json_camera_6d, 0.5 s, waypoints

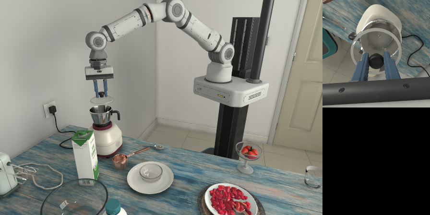R -262 -58 924, -1 92 39, -95 11 -29, 25. Camera 586, 1 -92 -39
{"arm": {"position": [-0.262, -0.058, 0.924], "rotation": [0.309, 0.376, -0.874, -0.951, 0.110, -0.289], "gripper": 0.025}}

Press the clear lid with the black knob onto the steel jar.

{"arm": {"position": [-0.275, -0.052, 0.931], "rotation": [0.310, 0.377, -0.873, -0.950, 0.107, -0.292], "gripper": 0.000}}
